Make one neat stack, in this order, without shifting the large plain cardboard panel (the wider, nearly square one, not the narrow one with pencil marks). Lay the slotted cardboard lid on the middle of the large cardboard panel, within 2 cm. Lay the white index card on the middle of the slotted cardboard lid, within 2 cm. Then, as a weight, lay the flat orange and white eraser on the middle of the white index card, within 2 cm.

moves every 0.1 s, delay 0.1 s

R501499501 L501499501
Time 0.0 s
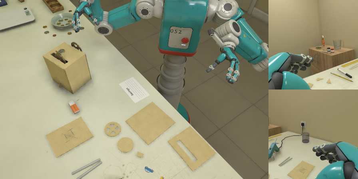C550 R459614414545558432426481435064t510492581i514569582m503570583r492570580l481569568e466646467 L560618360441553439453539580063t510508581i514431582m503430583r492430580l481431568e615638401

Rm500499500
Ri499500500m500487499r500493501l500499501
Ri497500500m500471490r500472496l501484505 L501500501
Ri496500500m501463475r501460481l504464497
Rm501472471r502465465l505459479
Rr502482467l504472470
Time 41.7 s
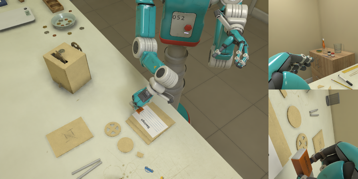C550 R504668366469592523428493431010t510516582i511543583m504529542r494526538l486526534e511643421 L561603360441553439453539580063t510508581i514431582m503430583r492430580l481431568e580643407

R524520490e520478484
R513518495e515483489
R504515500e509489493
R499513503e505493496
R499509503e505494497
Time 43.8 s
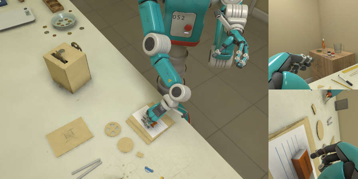C550 R515681361470592523428494431028t510505582i510556583m504529547r494526541l486526537e520633414 L561603360441553439453539580063t510508581i514431582m503430583r492430580l481431568e580643407

R499488502l500500501
R495482505499499500500r499501502l500500502e481507503
R488477512497497500500e468515510
R479476520495496500500r500500501e460520517
R469477527493495500500r500500501e453519525
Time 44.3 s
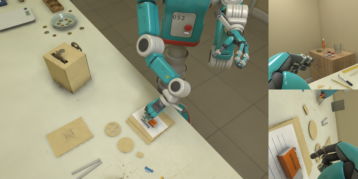C550 R513675362469593521429492430027t510506582i510556583m504529549r493527543l486526539e512637416 L561603360441553440453538580063t510508581i514431582m503430583r492430580l481431568e580643407

R462480534492494500500e447516532
R458480538491492501500
R458480538490492501500
R464482533491493501500
R472486525493495500500
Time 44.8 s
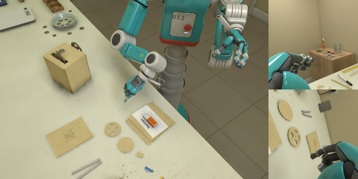C550 R493665378467594504438481424027t510506582i510556583m504529549r493526544l486526539e486644434 L561603360441553440453539580063t510508581i514431582m503430583r492430580l481431568e580643407

R485491514497497500500
R495496506
hold
hold
hold
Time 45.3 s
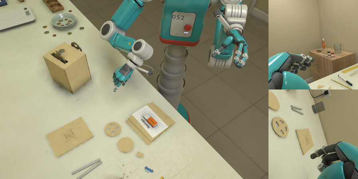C550 R485661385467594497442477422027t510506582i510556583m504529549r493526544l486526539e477642443 L560603360441553439453539580063t510508581i514431582m503430583r492430580l481431568e580643407

hold
hold
hold
hold
hold
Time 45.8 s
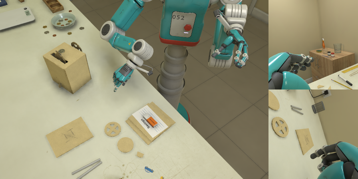C550 R485661385467594497442477422027t510506582i510556583m504529549r493526544l486526539e477642443 L560603360441553439453539580063t510508581i514431582m503430583r492430580l481431568e580643407

hold
hold
hold
hold
hold
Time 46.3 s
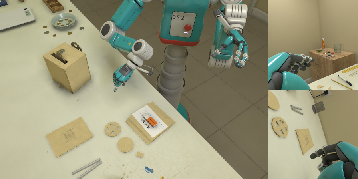C550 R485661385467594497442477422027t510506582i510556583m504529549r493526544l486526539e477642443 L560603360441553439453539580063t510508581i514431582m503430583r492430580l481431568e580643407

done
